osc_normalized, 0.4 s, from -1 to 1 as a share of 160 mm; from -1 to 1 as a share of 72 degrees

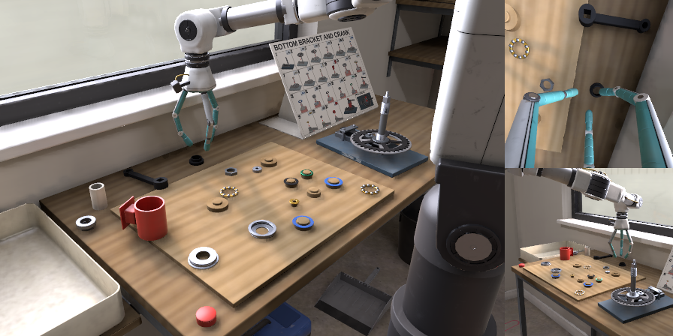R 588 -470 65, -1 1 -100, 76 -65 -1, 49, tips 0 -32 199, 27 15 200, -27 15 199. Base. Camera 76 456 532, 33 -82 -46, -93 -37 0

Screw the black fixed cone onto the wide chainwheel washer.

[0.021, 0.004, -0.062, 0.000, 0.000, 0.000, 0.43, 0.000, 0.000, 0.000, 0.000, 0.000, 0.000, 0.000, 0.000, 0.000, 0.000, 0.000, 0.000]
